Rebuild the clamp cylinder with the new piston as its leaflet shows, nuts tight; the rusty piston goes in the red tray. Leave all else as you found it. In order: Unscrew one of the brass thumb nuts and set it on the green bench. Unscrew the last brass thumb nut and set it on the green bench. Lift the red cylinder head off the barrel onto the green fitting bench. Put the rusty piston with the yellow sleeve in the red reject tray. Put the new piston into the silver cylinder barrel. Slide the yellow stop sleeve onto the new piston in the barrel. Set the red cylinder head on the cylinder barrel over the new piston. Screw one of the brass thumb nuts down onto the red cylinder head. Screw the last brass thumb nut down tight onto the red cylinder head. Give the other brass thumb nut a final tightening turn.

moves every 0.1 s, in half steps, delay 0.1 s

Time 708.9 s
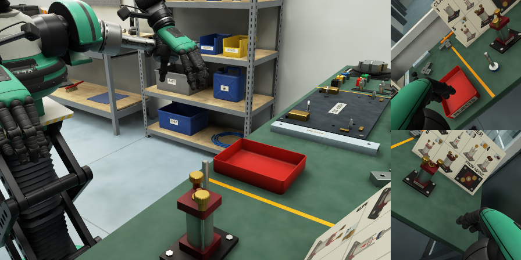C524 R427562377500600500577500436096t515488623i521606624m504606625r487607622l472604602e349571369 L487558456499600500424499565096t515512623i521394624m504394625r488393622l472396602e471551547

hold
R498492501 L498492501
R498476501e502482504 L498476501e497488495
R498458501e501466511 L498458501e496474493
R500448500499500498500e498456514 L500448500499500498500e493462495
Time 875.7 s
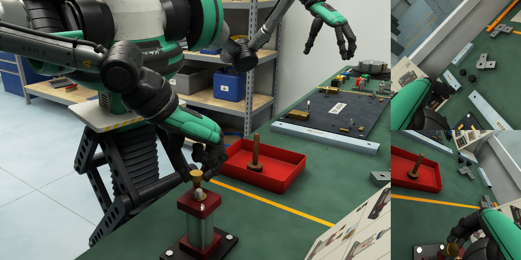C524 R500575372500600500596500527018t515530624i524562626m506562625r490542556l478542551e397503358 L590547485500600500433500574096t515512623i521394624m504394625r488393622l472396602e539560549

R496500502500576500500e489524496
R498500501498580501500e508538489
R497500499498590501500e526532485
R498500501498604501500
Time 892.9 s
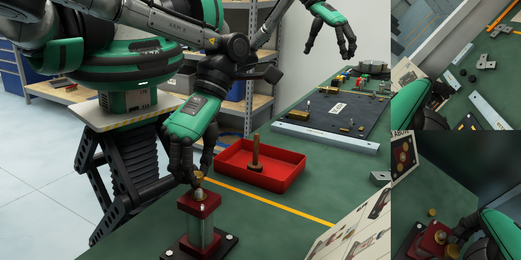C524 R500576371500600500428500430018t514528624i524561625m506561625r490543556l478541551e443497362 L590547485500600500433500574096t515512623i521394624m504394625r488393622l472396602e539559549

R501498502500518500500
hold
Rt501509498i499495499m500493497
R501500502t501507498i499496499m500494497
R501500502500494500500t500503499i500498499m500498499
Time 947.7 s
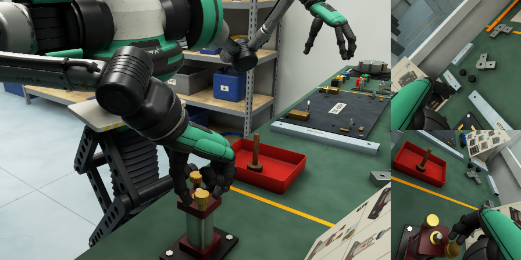C524 R502575357499600499579501561031t514524624i524570625m506570625r490540566l478539560e403518354 L589547485500600500433500574096t515512623i521394624m504394625r488393622l472396602e539559549

R501504502500372500500e623506496
R501504502501372502500e626496506
R501502502499390503500
R501500502499436503500e565492510
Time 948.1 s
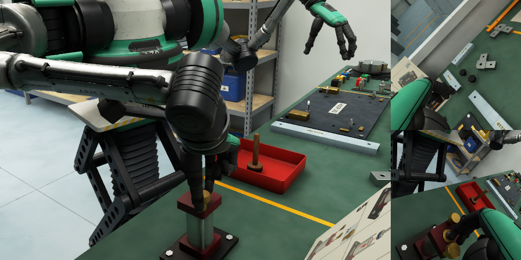C524 R502575357501600500503500600031t514523624i524569625m506570625r490540566l478539560e425520353 L590547485500600500433500574096t515512623i521394624m504394625r488393622l472396602e539559549

R500498500499476503500
R496500497
R497500499498500501500
hold
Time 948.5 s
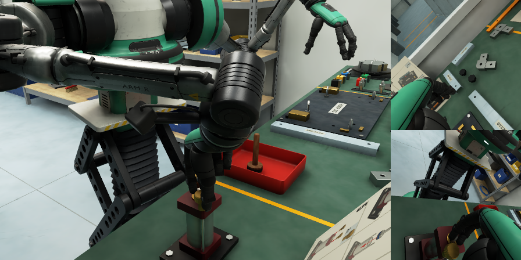C524 R503575357500600501474499596031t514524624i524569625m506570625r490540566l478539560e434519355 L590547485500600500433500574096t515512623i521394624m504394625r488393622l472396602e539559549

R500500500t501502500i500498500m500499500
Rt501505500i500495500m500495500
Ri500495500
R499500498500502500500t500505500i500495500m500495500
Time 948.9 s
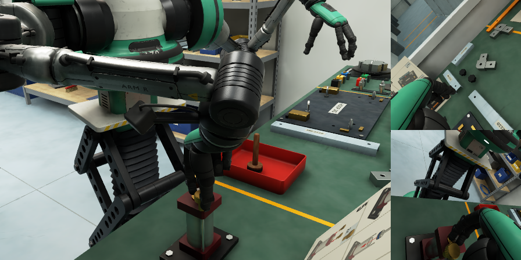C524 R502576357500600500474500597027t515526624i524567625m506568625r490540566l478539560e433519355 L590547485500600500433500574096t515512623i521394624m504394625r488393622l472396602e539559549

Rt500499500i500495500m500495500
R500500500500504500500t500499500i500495500m500495500
R500500500500504500500t500501500i499498500m500499500
R500500500500512500500t500506499i499498499m500498499r500500499
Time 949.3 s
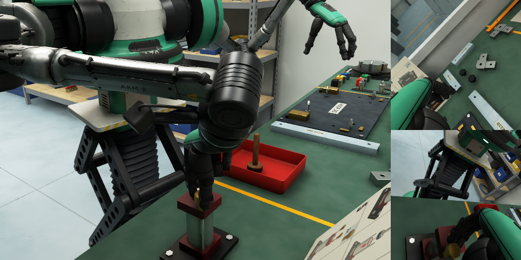C524 R502576357500600500475500597020t515527625i524562626m506563626r490540566l478539560e433519355 L590547485500600500433500574096t515512623i521394624m504394625r488393622l472396602e539559549

R499500498500524500500t501511498i499496499m500496498r500500497l501500498
R499500498500556500500t501509498
R500500500500590500500i499496498r500500497l501500497e417498490
R499500498500612500500t501508498i499495498m500495498r500500497
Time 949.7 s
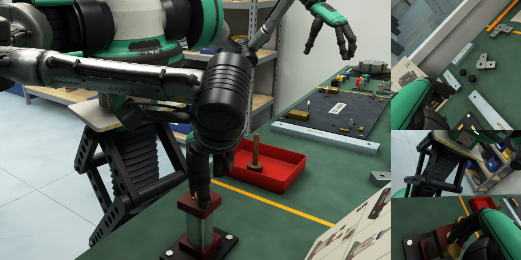C524 R502576357500600500494500600018t515529624i524561626m506563626r491540564l479539558e428520354 L590547485500600500433500574096t515512623i521394624m504394625r488393622l472396602e539559549

R499498498499618498500t501509498l500500498e393488500
R499498498501618497500t501510497i499494498m500494497r500500497l500500498
R499498498501618497500l500500498
R499498498501610497500r500500497l500501498
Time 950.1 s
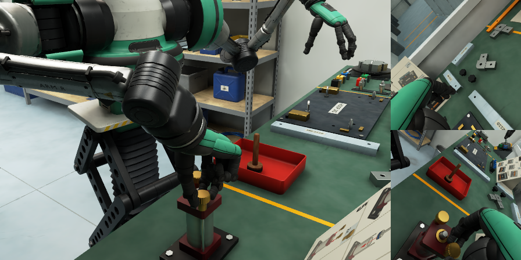C524 R502576357499600499567501575018t515530624i524562625m506563626r491540560l479540555e408518354 L590547485500600500433500574096t515512623i521394624m504394625r488393622l472396602e539559549

R499498498501600497500r499501498l500501498e443480515
R499498498499592498500
R499498498500588500500t502509498r500501499l500501498
R499500498500588500500
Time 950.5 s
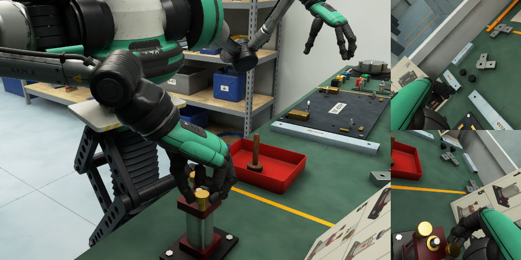C524 R502576358499600500599501513017t515530624i524562625m506564625r490540558l478541553e396515357 L590547485500600500433500574096t515512623i521394624m504394625r488393622l472396602e539559549

R499500498500590500500r500501499
R499498498500596500500
R499498498500602500500
R499500498500610500500t500509498r499501499
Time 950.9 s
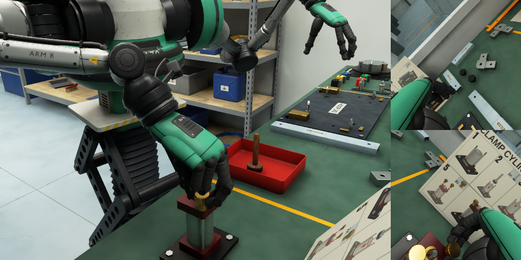C524 R502576357500600501588501452018t516530624i524562625m506563625r490541557l478541551e397514356 L590547485500600500433500574096t515512623i521394624m504394625r488393622l472396602e539559549

R499500498500616500500e600486486
R498500501498618501500
R498500501499618503500
R498500501501618502500e613502506
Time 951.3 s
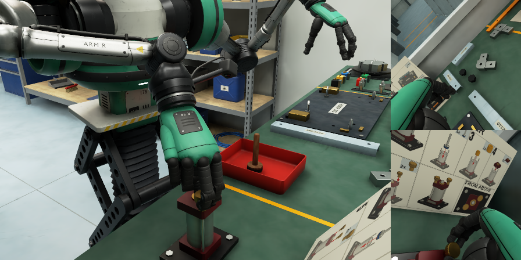C524 R503576357501600501528500404018t516529624i524562625m506563625r490542556l478542551e415512353 L590547485500600500433500574096t515512623i521394624m504394625r488393622l472396602e539559549

R498500501501618502500e607474518
R496500502501618502500e599450529 Le498496501
R496500502501618502500e590438538
R496500502501616502500e579444541
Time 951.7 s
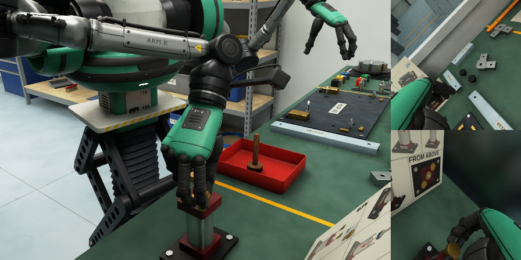C524 R503576357501600500449501414018t515529624i524561625m506563625r489542556l478542551e436507356 L590547485500600500433500574096t515512623i521394624m504394625r488393622l472396602e539559549

R499498503501604502500e563462536
R499498503501564502500
hold
R497500504502502499500
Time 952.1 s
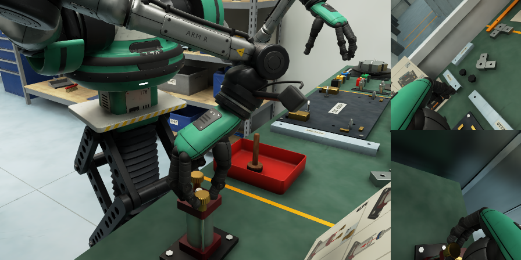C524 R503576357500600499406499465018t513530624i524561625m506563625r489542556l478542551e448500363 L590547485500600500433500574096t515512623i521394624m504394625r488393622l472396602e539559549

hold
Ri499495499m499495499r500501500
R499500503500496500500t501504499i499498499m500498499
R499498503500492500500t499500500i500500499m500501500r500499500
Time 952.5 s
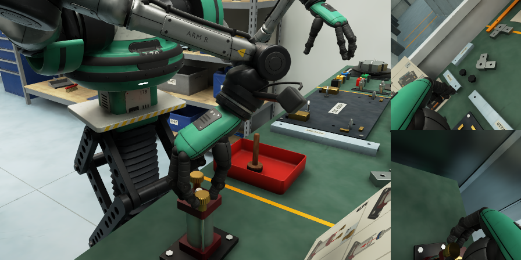C524 R502576357500600500406500466018t513529624i524561625m506563625r490542556l478542551e448500363 L590547485500600500433500574096t515512623i521394624m504394625r488393622l472396602e539559549

R499496503502480499500t500499500i500501500r500499500
R499494503502468499500t500498500i500501500m500502500
R498494501499438498500t500498500i500502500m500502500e478472500
R500496500499404498500t500496500i500503500m500504500
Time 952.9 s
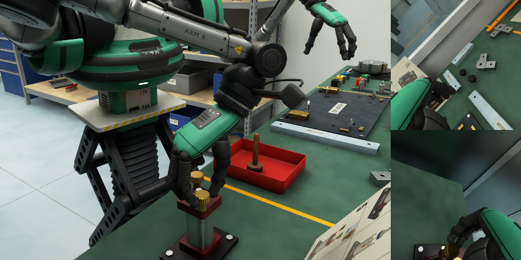C524 R502575357500600500411500455022t513527625i525564625m506564625r490542556l478541551e447499362 L590547485500600500433500574096t515512623i521394624m504394625r488393622l472396602e539559549

R500498500499380498500t501496500i499506500m500504500r500500503l500499501
R498498501500374500500t501498500i499505500r500499504l501498505e420476484
R497498499500374500500m500502500r500499507l500499504
R500498500499374498500t501500500e386510477
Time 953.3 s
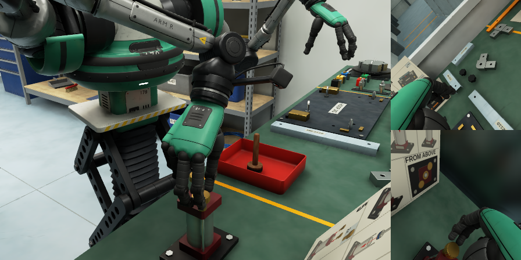C524 R502575357500600500465500406030t514524625i524569625m506569625r490541559l478540553e436493361 L590547485500600500433500574096t515512623i521394624m504394625r488393622l472396602e539559549

R500502500499372498500r500500504l500500502e369542474
R500500500499374498500e363556481
R497500499499380498500r500500502
R497500499499390498500l500500502
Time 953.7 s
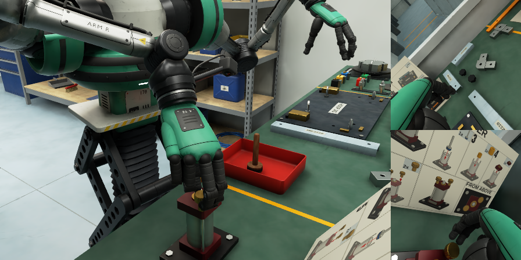C524 R503575357499600501550501413031t515524624i524570625m506570625r490540565l478540557e412499357 L590547485500600500433500574096t515512623i521394624m504394625r488393622l472396602e539559549

R499500498501400497500
R501498497501410497500e457512508
R500498496501418497500l501500501e475518504
R500498496501420497500e485538496
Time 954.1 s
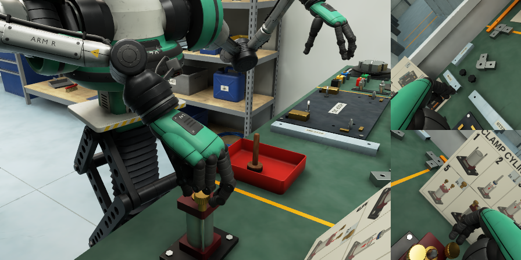C524 R502575358498600500595501468031t515524625i524570625m506570625r490540566l478540559e398504358 L589547485500600500433500574096t515512623i521394624m504394625r488393622l472396602e539559549

R500500496502420499500e495558489
R500502496502418499500l500499501e511564490
R498504496502414499500e531558487
R499506498502402499500
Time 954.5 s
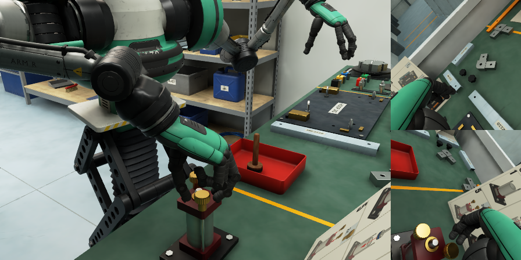C524 R502575357499600499597501523031t515524625i524570625m506570625r490540566l479539559e397513356 L589547485500600500433500574096t515512623i521394624m504394625r488393622l472396602e539559549

R500504500502394499500
R501506502502422499500
hold
hold
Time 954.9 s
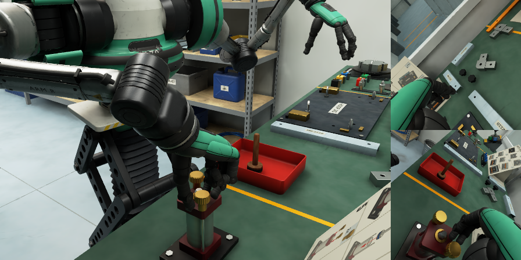C524 R502576357500600500564500577031t515524625i524570625m506570625r490540566l478539560e408520354 L590547485500600500433500574096t515512623i521394624m504394625r488393622l472396602e539559549

R498500501498500501500
hold
hold
Rt500506500i500496500m500495500
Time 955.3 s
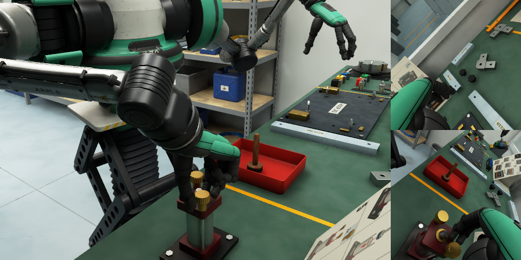C524 R502576357500600500562500579031t515524625i524570625m506570625r490540566l478539560e409520353 L589547485500600500433500574096t515512623i521394624m504394625r488393622l472396602e539559549

hold
Rt500505500i500496500m500495500
Rt500505500i500496500m500495500
Rt500500499i500496500m500495500
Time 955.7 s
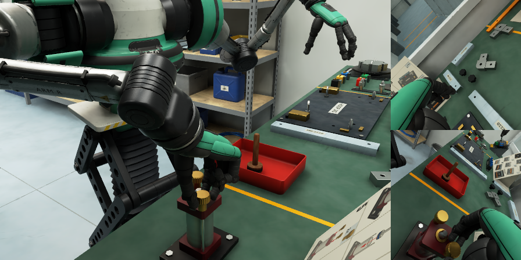C524 R502576357500600500562500579022t515529625i524566625m506565625r490540566l478539560e409520353 L590547485500600500433500574096t515512623i521394624m504394625r488393622l472396602e539559549

Rt500499500i500496500m500500499
Rt500506499i500498500m500497499
Rt502520495i499494498m500492497r500500498l501501498
Rt502526491i498491496m499488495r500500497
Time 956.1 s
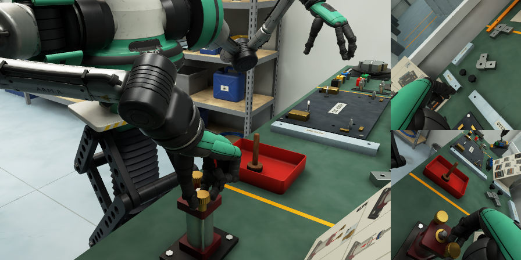C524 R503576357500600500562500579020t515528625i524563626m506564625r490540566l478539560e409520353 L590547485500600500433500574096t515512623i521394624m504394625r488393622l472396602e539559549

Ri498490496r500500497l501500497
R500500500500504500500i498489497m499487495r500500497l501500497
R500498500500514500500r500500497
R500498500500526500500t503524491r500500497l500500498
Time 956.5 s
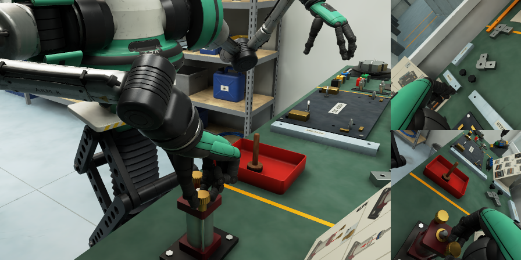C524 R502576357500600500562500578016t515532624i524563625m506563625r490540563l479539557e409520353 L590547485500600500433500574096t515512623i521394624m504394625r488393622l472396602e539559549

R500500500500538500500t504528489i498487495m500485493r500500497l500500498
R502500499500546500500t505531487i498486495m500483493l500500498
R502498499500550500500t506532486i498486494m499482492r500501497l500501498
R501498497500548500500t507532486l500501498
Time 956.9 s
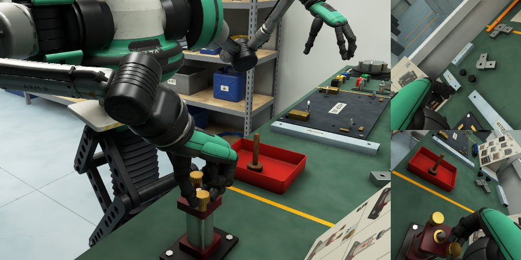C524 R502576357499600500579500562016t512532624i524562625m506564626r490540559l479540554e403520354 L589547485500600500433500574096t515512623i521394624m504394625r488393622l472396602e539559549

R501498497499546498500t509532486i497487495m499482492e472486507
R502498499499542498500
R502498499499538498500i497486495r500501499l500501499
R501498497500536500500
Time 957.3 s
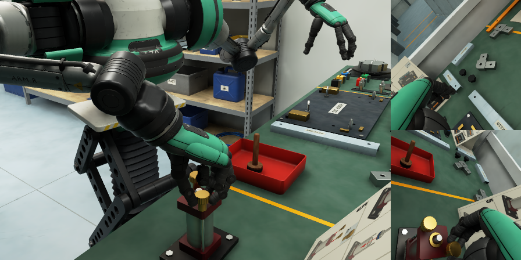C524 R502576357500600500594500534015t511532624i524562625m505563626r490541557l478541552e398517356 L589547485500600500433500574096t515512623i521394624m504394625r488393622l472396602e539559549

R501498497500536500500
R501498497500532500500t511531486i496486495r499502499
R501498497500524500500
R501498497500516500500t513532486
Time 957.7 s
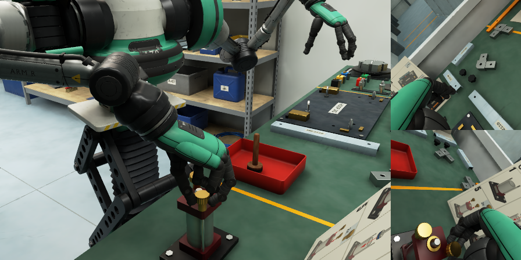C524 R502576358500600500599500511015t510533624i525561625m505563626r490542556l478542551e395517357 L590547485500600500433500574096t515512623i521394624m504394625r488393622l472396602e539559549

R503498496500514500500
R503498496500512500500
R501498497500512500500t515532486
R501498497500512500500
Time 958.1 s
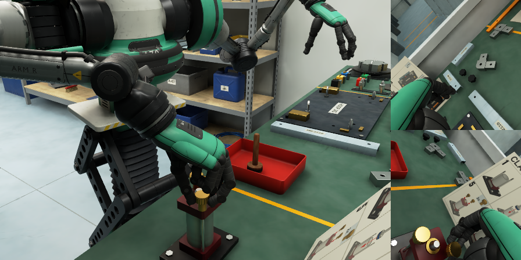C524 R502576358500600500600500501015t510532624i524561625m505563626r490543556l478542551e394517357 L589547485500600500433500574096t515512623i521394624m504394625r488393622l472396602e539559549

R501498497498514501500
R501498497498514501500
R500498496500514500500t516532485m500482491
R500498496500514500500e500494500
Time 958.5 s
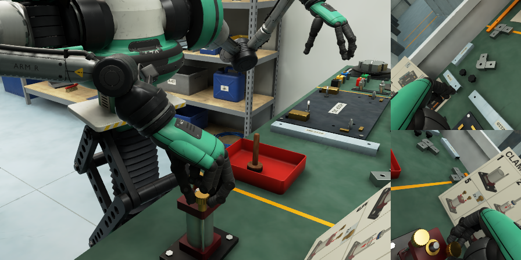C524 R502576358500600500600500493015t510532624i524561625m505563626r490543556l478542551e394516357 L590547485500600500433500574096t515512623i521394624m504394625r488393622l472396602e539559549

R500500500500496500500
hold
Rt517533485i496485494
hold
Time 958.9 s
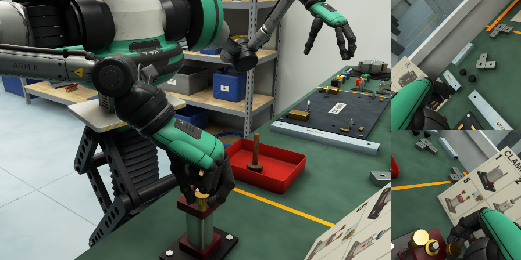C524 R502576358501600500600499494015t511532624i525561625m507563626r490543556l478542551e394516357 L590547485500600500433500574096t515512623i521394624m504394625r488393622l472396602e539559549

hold
Rt511521493i498491497m499489495
Rt502504499i500498499m500498499
Rt500499500i500501500m500501500
Rt501499500i500502500m500501500
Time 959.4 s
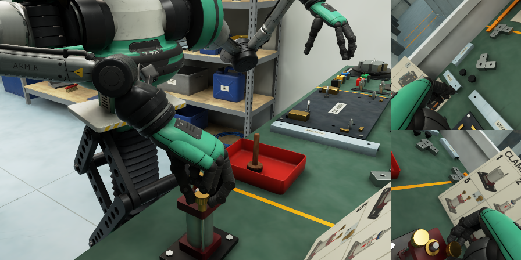C524 R502576358501600500600499494016t511531624i525562625m506564626r490543556l478542551e394516357 L590547485500600500433500574096t515512623i521394624m504394625r488393622l472396602e539559549

Rt501498500i500502500m500501500
Rt501498500i500502500m500502500
Rt502493500i500507500m500507500r500498502l500499502
Rt503494500i499506500m500506499r500499504l500499503
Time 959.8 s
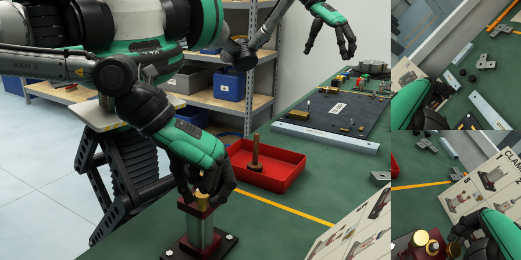C524 R502576358501600500600500493023t511528624i525565625m506567626r490543556l478542551e394516357 L590547485500600500433500574096t515512623i521394624m504394625r488393622l472396602e539559549

Rt503496500i499503500m500502499r500498507l501497504
Rt502500500m500499500l501499505
R500496500r500500504
R500490500r500500502l500501503
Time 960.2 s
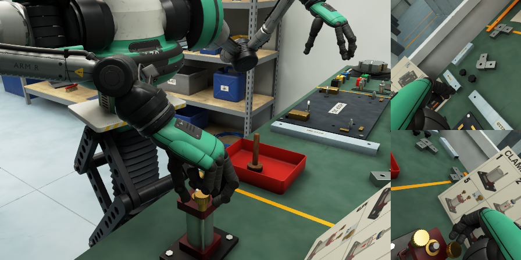C524 R502576358500600500600500493032t514523624i524570625m506570625r490541563l478539557e394516357 L590547485500600500433500574096t515512623i521394624m504394625r488393622l472396602e539559549

R500474500500498500500t501500500r500500502l500500502
R499454503500492500500
R499442507500476500500r500500501
R497450513498448501500r500499501l501500501
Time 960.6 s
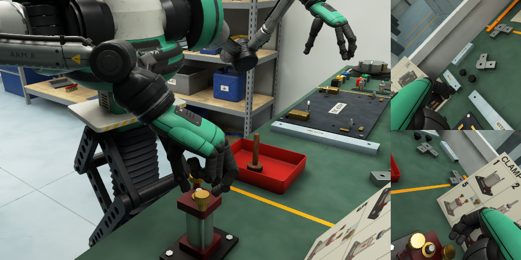C524 R502570358501600500600499497031t515524624i524570625m506570626r490541565l478539559e393515357 L590547485500600500433500574096t515512623i521394624m504394625r488393622l472396602e539559549

R496468520498422501500
R496486527501402502500
R495498534501400502500
R494508546502414499500
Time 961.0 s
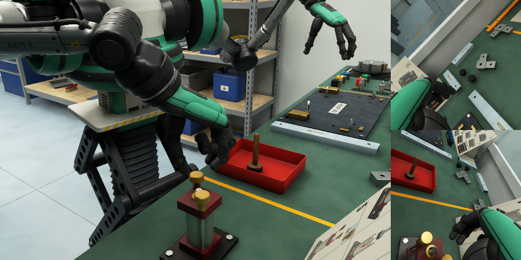C524 R501564362500600499587500550031t515524624i524570625m506570626r490540566l479539560e397515356 L589547485500600500433500574096t515512623i521394624m504394625r488393622l472396602e539559549

R494518550500438500500
R493528544500466500500e521504496
R494528528
R496520513
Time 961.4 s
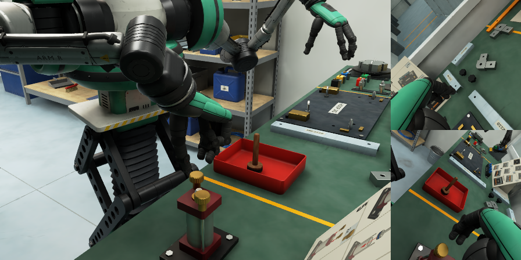C524 R500568371500600499562500578031t515524624i524570625m506570626r490540566l479539560e404517354 L590547485500600500433500574096t515512623i521394624m504394625r488393622l472396602e539559549

hold
R500504500
hold
hold
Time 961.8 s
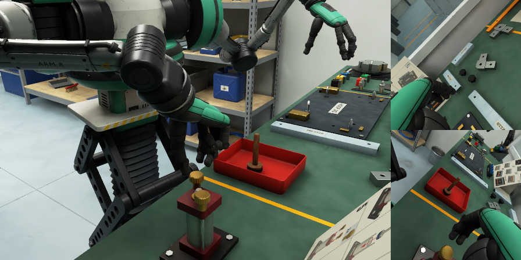C524 R500570372500600500562500578031t515524624i524570625m506570626r490540566l479539560e404518354 L590547485500600500433500574096t515512623i521394624m504394625r488393622l472396602e539559549

hold
R500504500
R500510500
R500518500
R500522500
